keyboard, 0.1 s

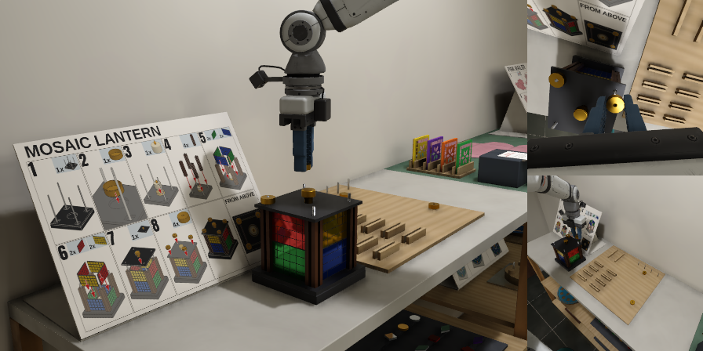R 65 231 1004, 0 100 0, 39 0 92, 24. Camera 423, -1 24 97, 100 2 0

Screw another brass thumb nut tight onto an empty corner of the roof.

> f4 x11
